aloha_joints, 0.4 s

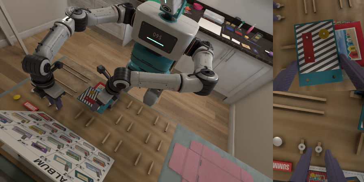R joints 93 22 -100 46 98 -86 23, 626 -245 57, -1 -1 -100, 0 100 -1, 30. L joints 100 9 -103 75 -69 63 -28, 507 -78 90, 1 -34 -94, -100 -1 -1, 99. Torso joints 359. Camera 793 135 684, -61 -12 -78, -47 86 23
[1.744, 0.153, -1.799, 1.306, -1.197, 1.106, -0.497, 0.77, 1.626, 0.390, -1.753, 0.796, 1.717, -1.499, 0.396, 0.23, 0.359]

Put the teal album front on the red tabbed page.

[1.803, 0.226, -1.826, 1.632, -1.269, 1.019, -0.246, 0.70, 1.626, 0.390, -1.753, 0.798, 1.716, -1.496, 0.398, 0.23, 0.359]
